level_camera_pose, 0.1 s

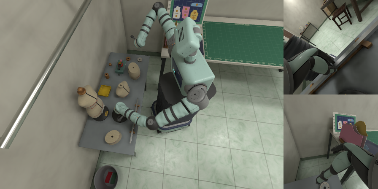R -44 906 1020, -41 80 44, 73 0 68, 81, tips 13 -10 103, 18 89 104, 3 90 105. L -90 1106 344, 0 100 0, -99 0 15, 7, tips 13 -30 105, 18 -50 106, 3 -50 106. Base. Camera 1134, -2 89 46, 100 2 0
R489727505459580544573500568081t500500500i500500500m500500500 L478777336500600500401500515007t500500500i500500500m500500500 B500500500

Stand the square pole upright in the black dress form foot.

L478777336500600500401500515000t501481493i499507497m501508496
